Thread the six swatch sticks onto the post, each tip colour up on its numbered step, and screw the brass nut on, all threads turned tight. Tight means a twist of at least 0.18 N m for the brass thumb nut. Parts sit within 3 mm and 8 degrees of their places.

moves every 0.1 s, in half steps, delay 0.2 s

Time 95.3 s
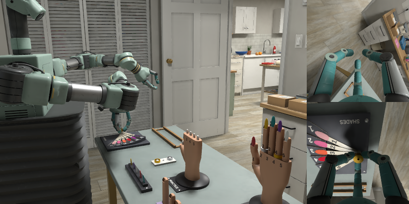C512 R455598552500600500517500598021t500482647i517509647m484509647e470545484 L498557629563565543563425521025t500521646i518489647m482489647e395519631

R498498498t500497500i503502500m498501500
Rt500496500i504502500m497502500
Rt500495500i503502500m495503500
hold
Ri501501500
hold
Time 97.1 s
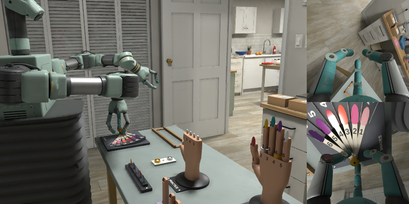C512 R453598549498600497406500534037t500474647i522512647m475514647e472534484 L497556628563564543563425521025t500521646i518489647m482489647e395519630

R496496498500358500500e500474502
R495494491502358500500 L495490491e504496498
R497496492502360500500 Le504498498
R500494498500360500500
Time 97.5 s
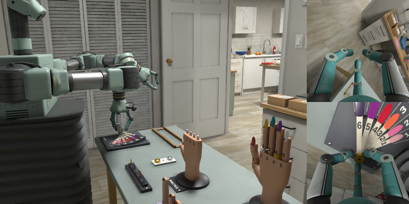C512 R455598553500600499416500447034t500475646i522512647m478513647e472527485 L498557630563565543563425521025t500521646i518489647m482489647e395519631

R500500498500360500500
R500498500500362500500
R498496498500362500500
R498498498500360500500e495488506
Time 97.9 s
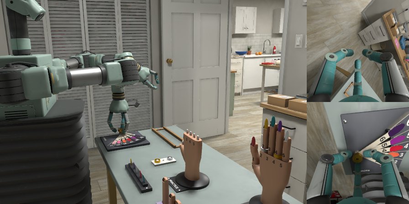C512 R455598552500600500489500401034t500475646i522512647m478513647e471522486 L498557629563564543563425521025t500521646i518489647m482489647e395518631

R498496498500360500500
R498498498500360502500
R498498498500362500500
R498498498502362500500
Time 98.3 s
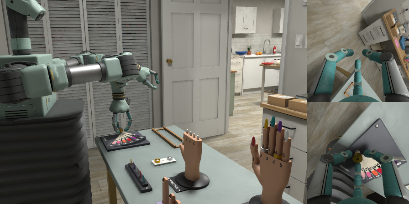C512 R455598552500600500570500429034t500475646i522512647m478513647e471518487 L498556629563564543563425521025t500521646i518489647m482489647e395518631

R498496498502360500500
R498496496500360502500
R498496498500364500500
R498498498500382500500
